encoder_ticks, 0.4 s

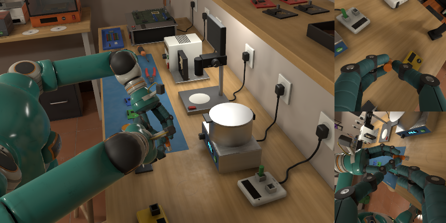R joints 65 115 -30 124 -20 40 -84, 442 -184 262, 30 82 -49, 30 -57 -77, 21, tips 0 -20 146, 12 19 147, -12 18 146. L joints 104 41 -50 114 -109 76 -40, 484 -101 195, 34 -58 -74, -73 -66 19, 5, tips 0 11 145, 12 -10 145, -12 -12 146. Torso joints 393. Camera 389 -846 747, 12 84 -53, 98 -19 -7
2784,3355,1712,3460,1815,2498,1092,21,0,-20,146,12,19,147,-12,18,146,3230,2516,1484,3341,805,2909,1589,5,0,11,145,12,-10,145,-12,-12,146,393

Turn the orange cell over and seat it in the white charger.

2829,3380,1569,3481,2082,2454,818,21,0,-20,146,12,20,147,-12,20,146,3112,2589,1577,3466,768,2762,1572,0,0,7,144,12,-8,145,-12,-8,146,393
